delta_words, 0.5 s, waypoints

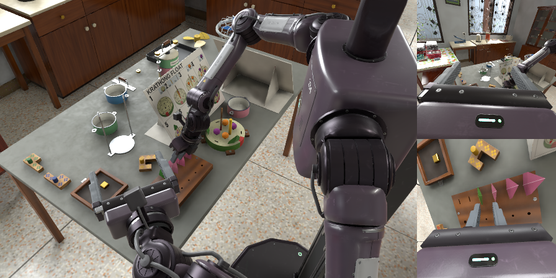R -116 914 801, -40 91 2, 65 28 71, 25. L -145 451 368, -41 7 91, 91 0 41, 110. Base. Camera 1041, 0 71 70, 100 0 0

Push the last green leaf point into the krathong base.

R left 42 down 62 near 14 tipaway 4 ccw 7 tipleft 6 L right 0 tipaway 0 B500500500
